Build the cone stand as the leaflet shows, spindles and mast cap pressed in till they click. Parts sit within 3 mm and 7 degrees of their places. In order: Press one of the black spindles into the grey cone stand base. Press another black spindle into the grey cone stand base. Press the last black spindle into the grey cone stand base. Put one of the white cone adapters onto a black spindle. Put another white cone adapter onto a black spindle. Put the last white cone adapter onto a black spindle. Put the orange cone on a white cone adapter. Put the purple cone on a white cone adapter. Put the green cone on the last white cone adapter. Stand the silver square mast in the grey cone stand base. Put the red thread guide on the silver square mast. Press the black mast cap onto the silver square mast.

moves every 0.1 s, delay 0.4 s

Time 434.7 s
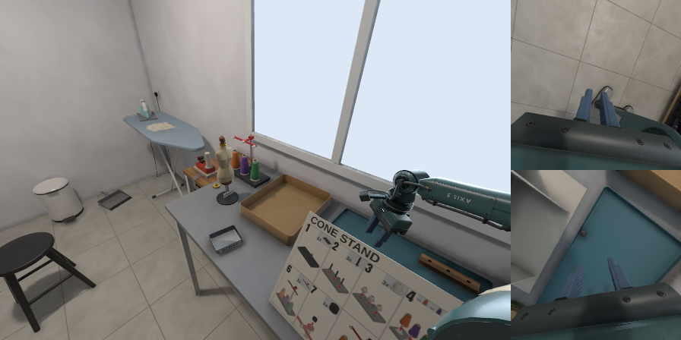C531 R590629357483599500496500600043e621554287 L415744208494597521566488574015e436618188

R481528492500473500500e489512511
R482527493500479500500
R485521495500489500500
R490515496
R495507498
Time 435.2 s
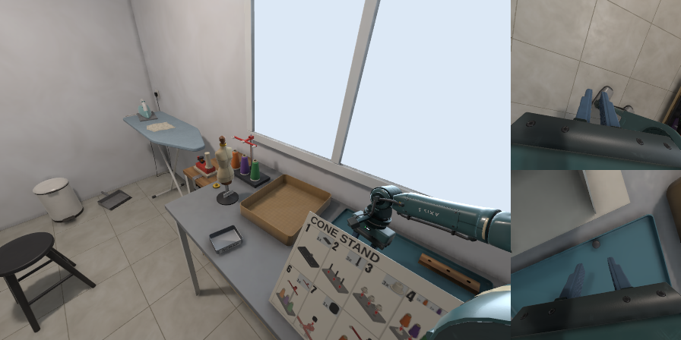C531 R581644353486598490442500581043e616562293 L415744208494597521566488574015e436618188

hold
hold
R500500500
R500501500
R500506500
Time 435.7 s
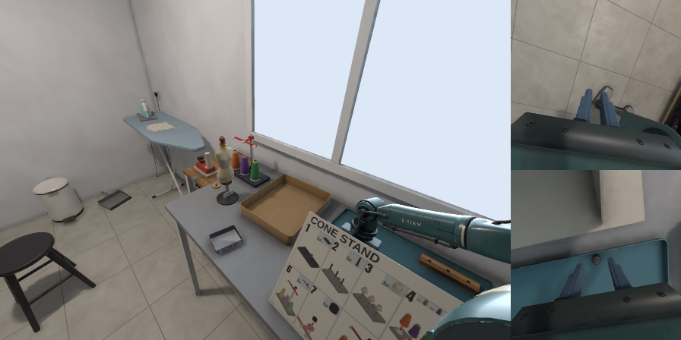C531 R575652351487598488431500572043e612566296 L415744208494597521566488574015e436618189

R499511500
R499515500
R500516500
R500515499
R499511499
R499506500
